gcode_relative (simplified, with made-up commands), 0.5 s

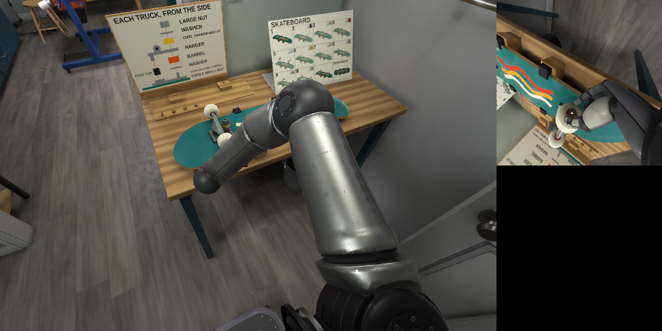R 585 -183 102, 87 -50 5, 0 -10 -99, 14, tips 12 21 104, 13 58 105, 6 37 62, -8 34 55. Base. Head -25 52. Camera 119 -34 636, 56 -26 -79, -42 -91 0

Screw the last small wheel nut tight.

G91 G1 X6.3 Y0.4 Z0.0 A-0.5 B-0.2 C-0.4 S13.5
